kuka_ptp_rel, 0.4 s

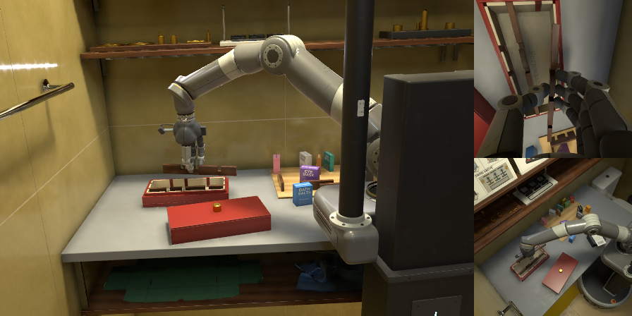R joints -45 49 2 65 -34 70 48, 601 489 121, 22 -4 -98, 94 -26 22, 5, tips 0 -16 175, 30 12 178, 0 12 178, -30 12 178. Torso joints 720. Camera -865 492 606, 95 -11 -31, -13 -99 -4

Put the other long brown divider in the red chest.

PTP_REL {A1 1.08, A2 12.96, A3 2.39, A4 -24.12, A5 -1.35, A6 19.28, A7 -18.53}
GRIP(0.0)
